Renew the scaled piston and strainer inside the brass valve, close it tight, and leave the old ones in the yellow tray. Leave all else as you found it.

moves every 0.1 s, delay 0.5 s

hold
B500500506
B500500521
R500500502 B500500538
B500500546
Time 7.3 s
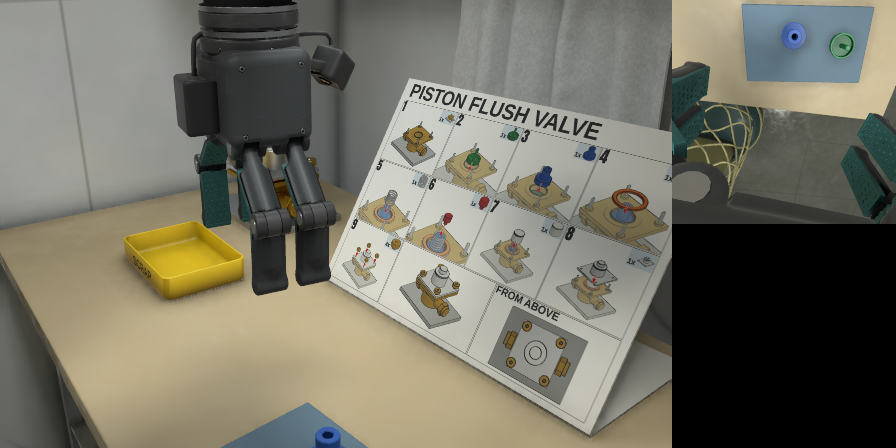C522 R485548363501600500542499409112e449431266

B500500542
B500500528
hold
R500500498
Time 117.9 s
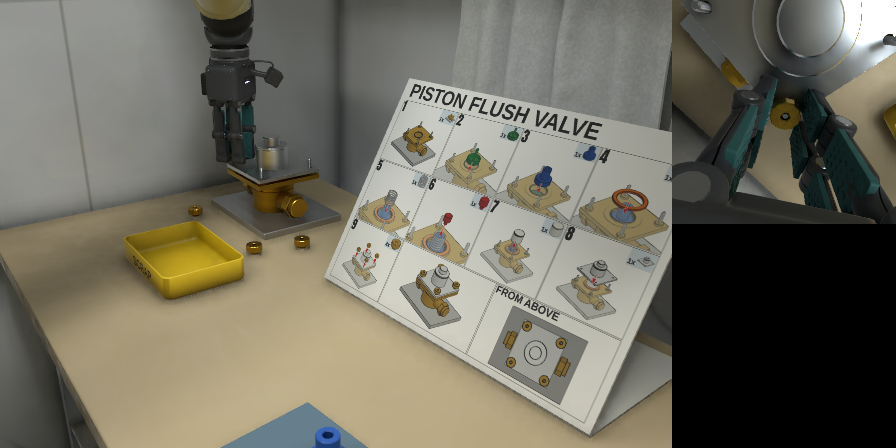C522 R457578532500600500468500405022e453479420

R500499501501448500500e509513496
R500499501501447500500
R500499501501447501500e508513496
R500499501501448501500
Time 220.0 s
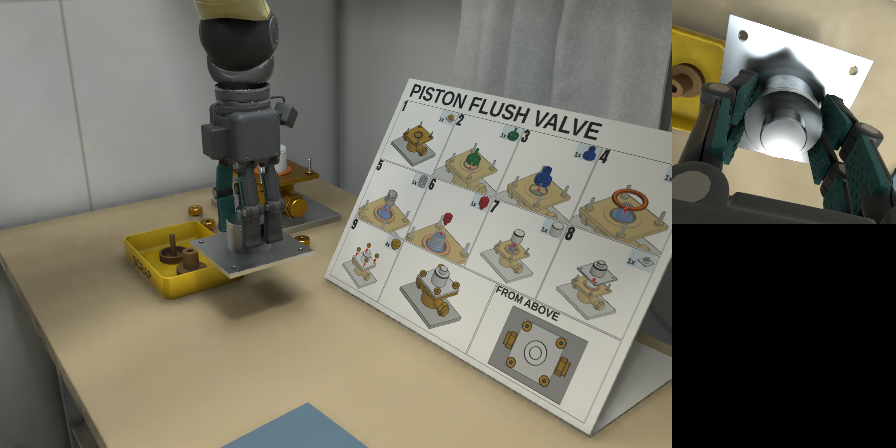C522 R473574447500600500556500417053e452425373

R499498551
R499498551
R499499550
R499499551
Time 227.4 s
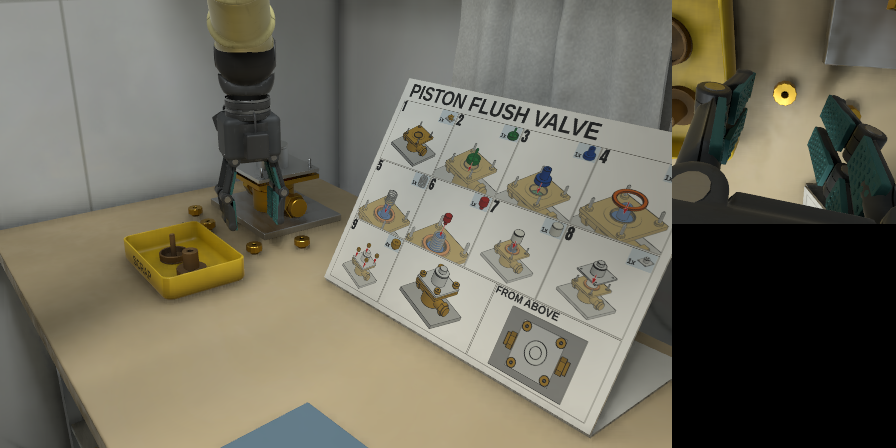C522 R469588486500600500593500536058e468459391

R499513500e503509502
R499503500
R499500500
hold
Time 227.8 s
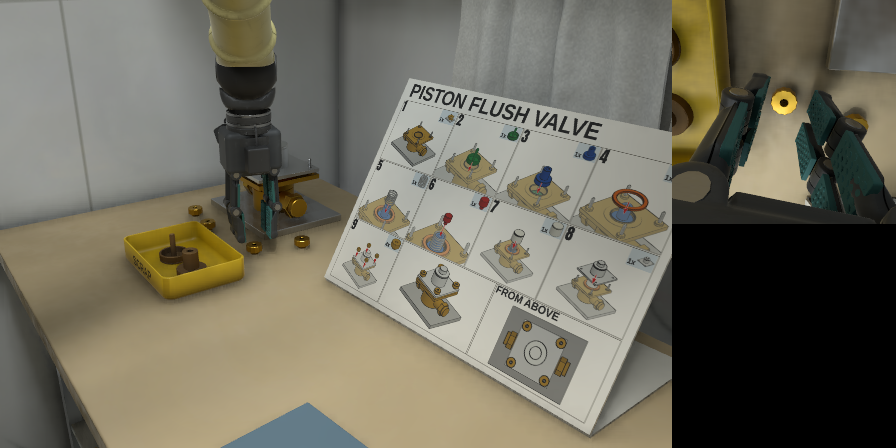C522 R469595487500600500593500536034e468462393

R500500500500500500478
hold
hold
hold
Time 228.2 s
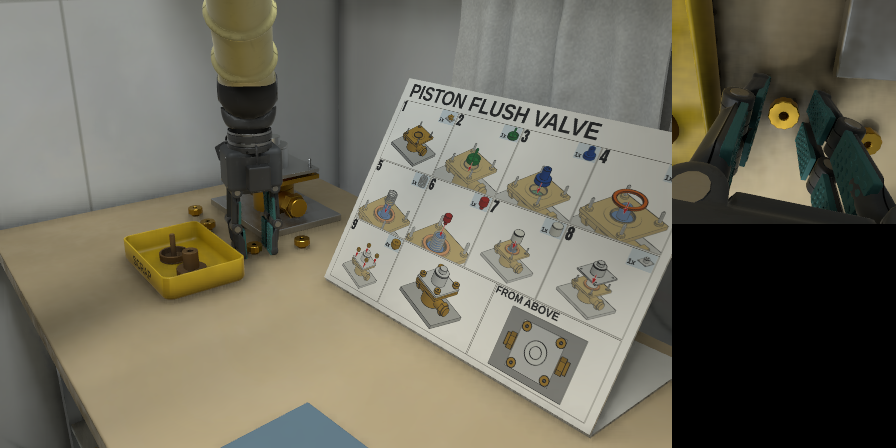C522 R469600487500600500593500536035e469466395

hold
hold
R500494500
R500486500500496500500
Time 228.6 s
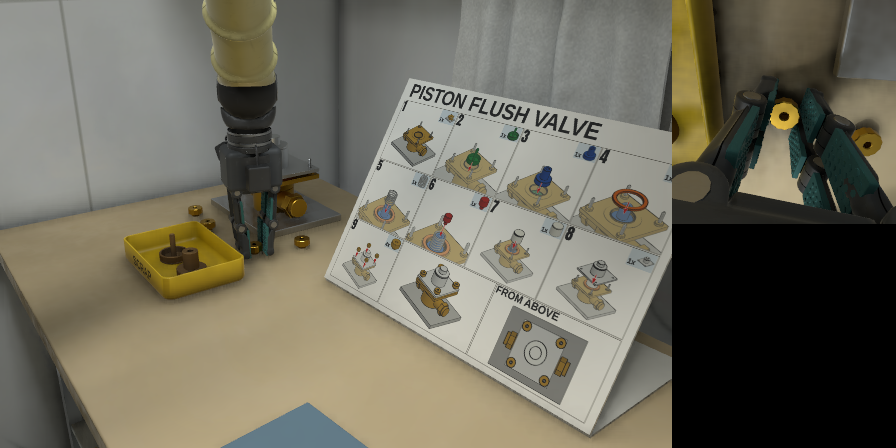C522 R469600487500600500593500536022e469466395

R500472500500478500500
R500461500500459500500
R500456500500451500500e514495473
R500457500500449500500e515499474
R500459503500448500500e512501479
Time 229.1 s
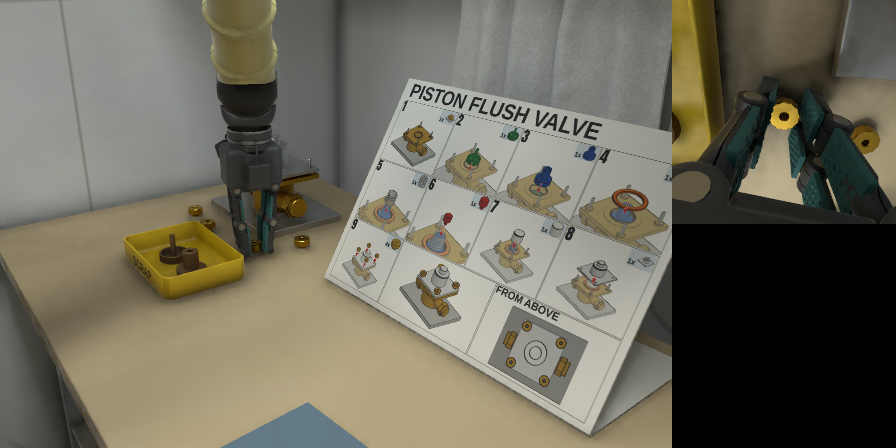C522 R469598487500600500593500537021e469465394

R500462505500449501500e509503485
R500468511500450501500e507507493
R501474517500450500500e505511501
R501482524500451500500e503517511
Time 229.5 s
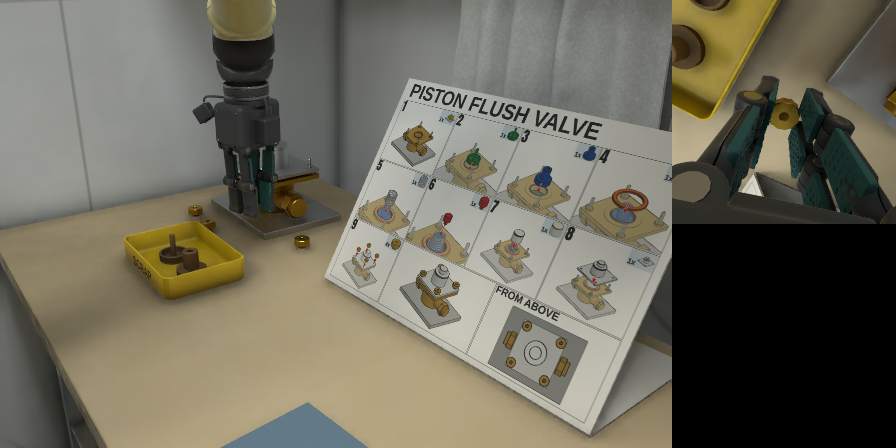C522 R469579486501600500546500589021e474462383

R500489531500452500500e500522519
R500497534501452500500e497524524
R500503536501452500500e495526527
R500504530501459500500e495523524
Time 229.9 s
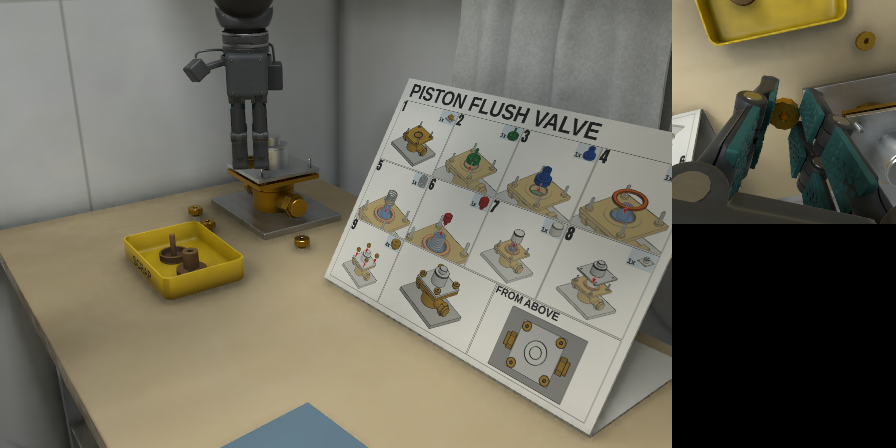C522 R469564491500600500470500595021e477464379

R500505517501474499500e497514513
R500505507501486499500
R500505503501490500500
R500505504500490500500
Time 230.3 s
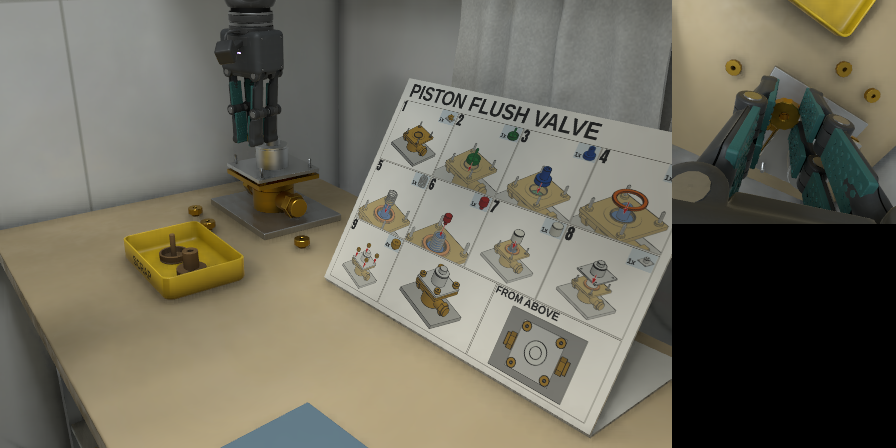C522 R470561503500600500418500558021e477472386

R500505504500489500500
R499504504500489500500
R499504504500490500500e501509503
R498505505500490500500e509531499
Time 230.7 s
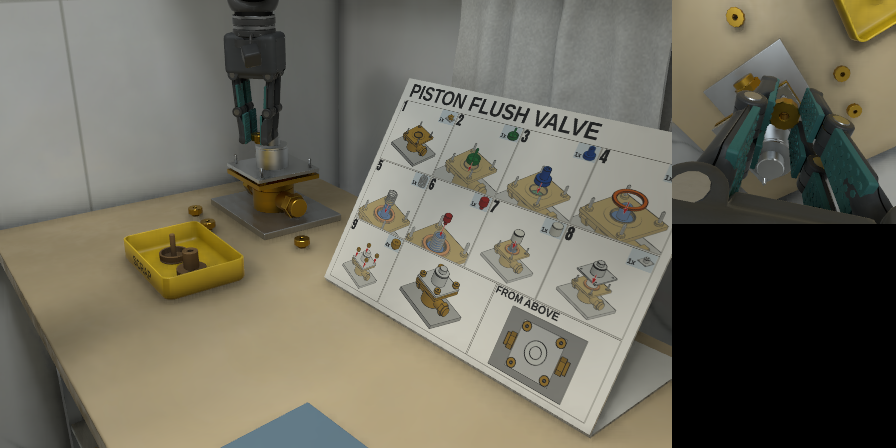C522 R470563510500600500403500525021e475479393

R500508504500491500500e514549497
R502515501500495500500e510539497
R501517500e504520499
R498510500
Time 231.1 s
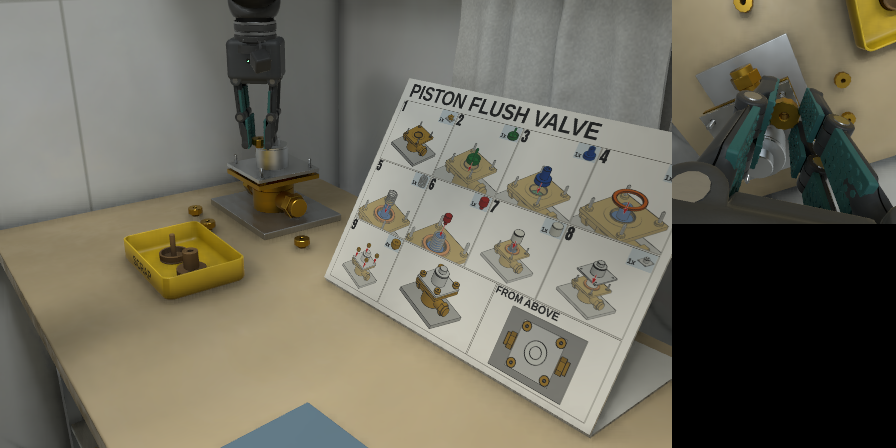C522 R470566512500600500400500508021e475481395

R499503500
hold
hold
R499500500
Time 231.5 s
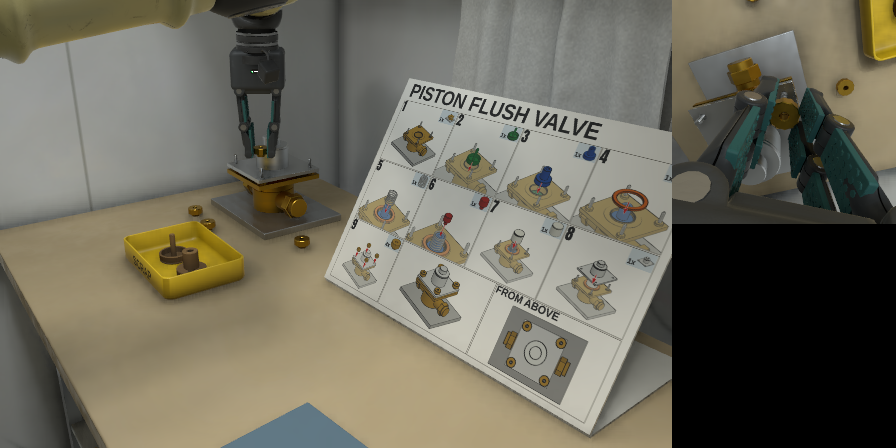C522 R471570513500600500400500498021e479497395

R499502500
R500503500
R500504500
R500504500
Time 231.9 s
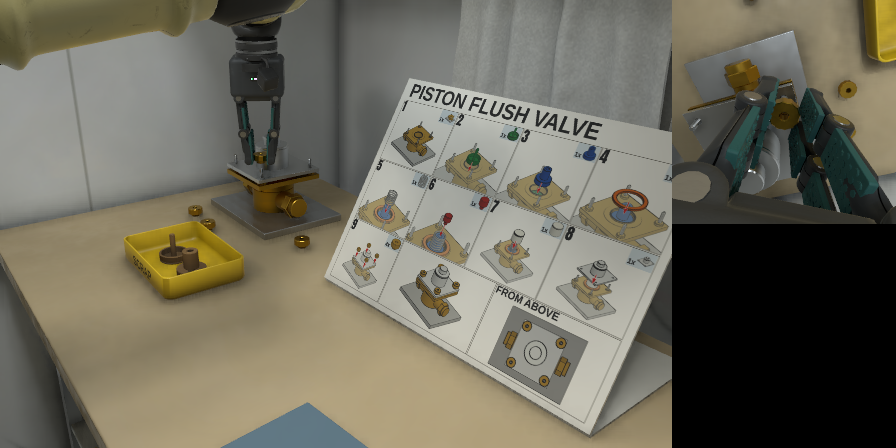C522 R470572513500600500400500498021e479499395

R500504500
R500504500
R500505500
R500505500
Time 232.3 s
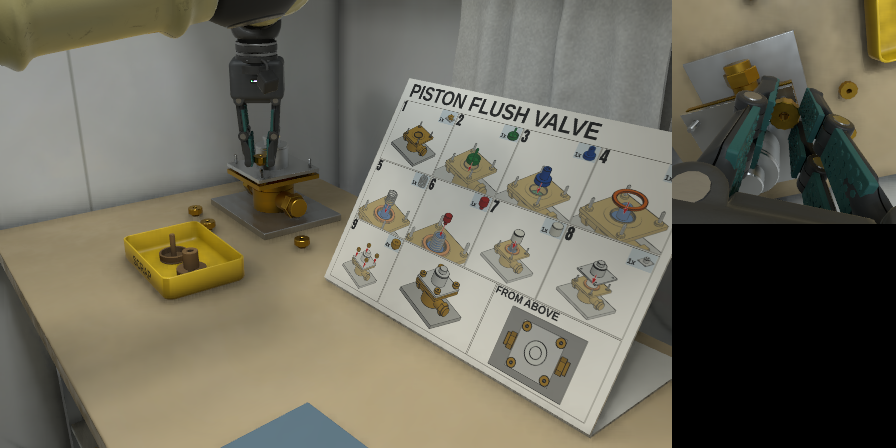C522 R470573513500600500400500498021e479499395

R499505500
R499504500
hold
hold
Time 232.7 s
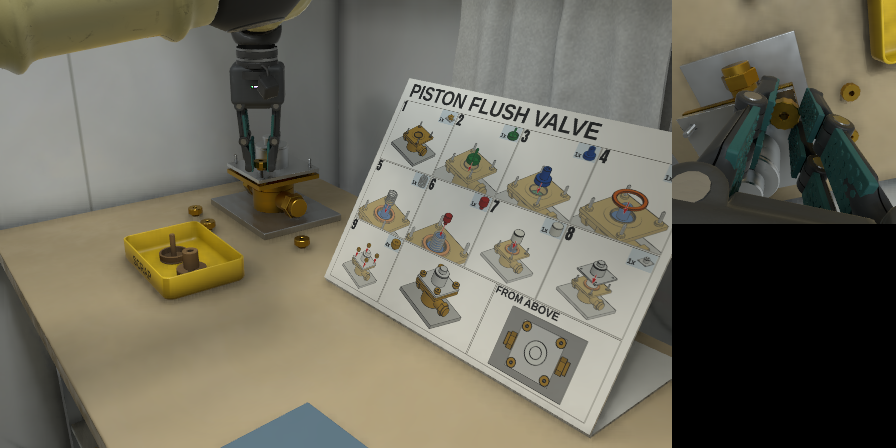C522 R470575513500600500400500498021e479500395

R499500500500522500506e494478504
R500500500500544500500
R499499500500551500500
R500499500499552500500
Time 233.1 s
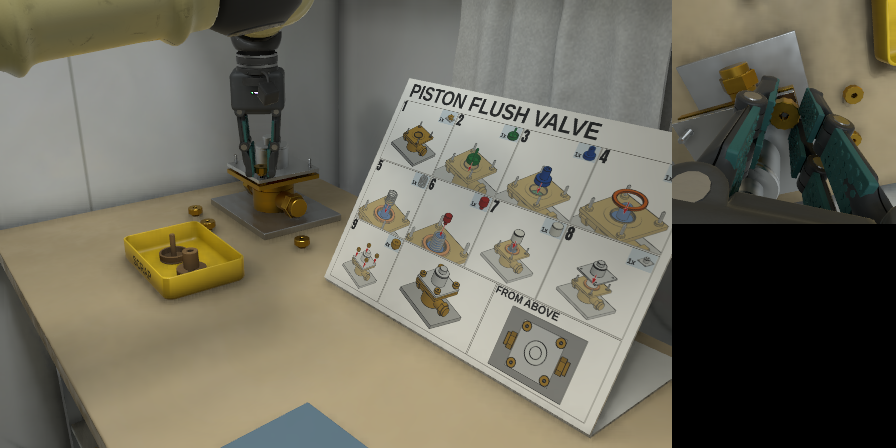C522 R470577513500600500400500498021e479501395

R500499500499552500500e495489503
R499499500499551499500
R499499500499552500500e494487503
R499499500500552500500e495488503
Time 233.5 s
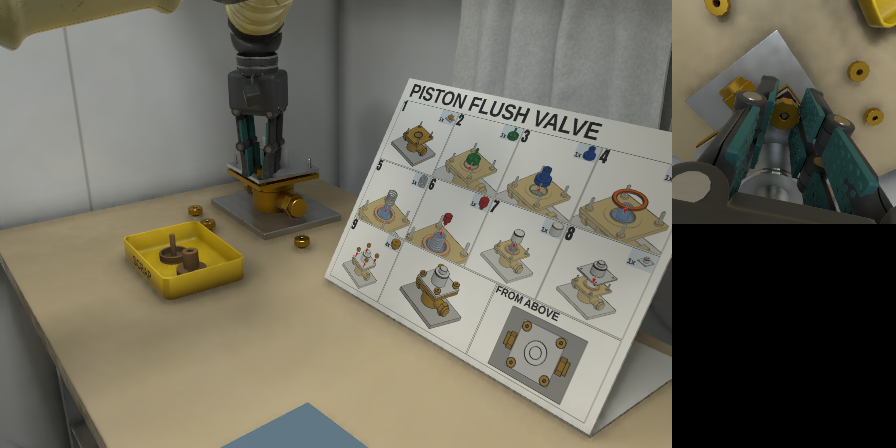C522 R471578513500600500408500540022e478494396

R499499500499551500500
R499499500499552500500e493488505
R499499500499552500500
R499499500499552500500e492487505
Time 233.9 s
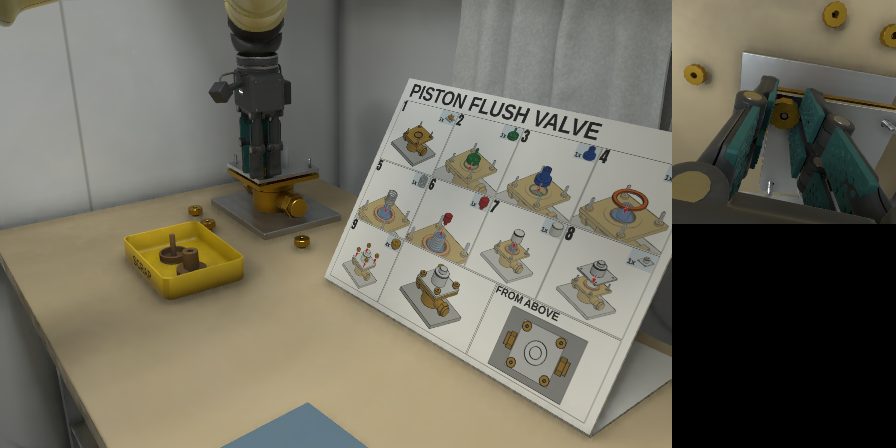C522 R471578513500600500464500593022e475488398

R499499500499551500500
R500499500499551500500e490486506
R500499500499552500500
R500499500499553500500e489486506
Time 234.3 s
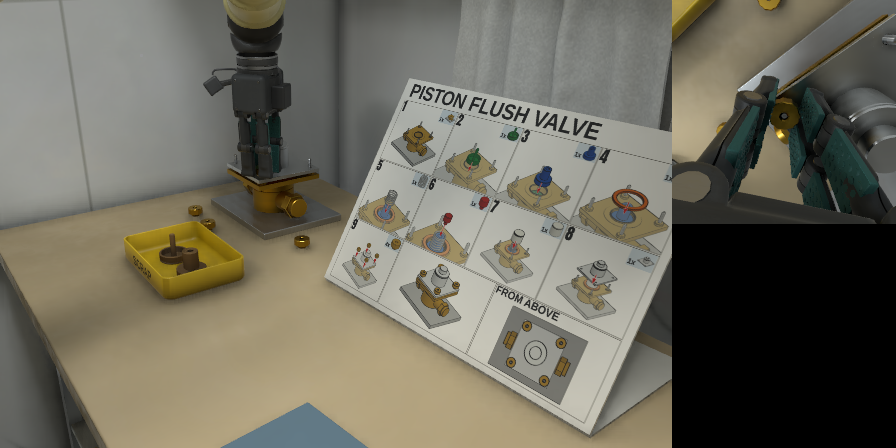C522 R470578513500600500542500591022e473483399

R500499501500553500500
R500499501500554500500e486484508
R500499501499554500500
R500499500499554500500e484485509
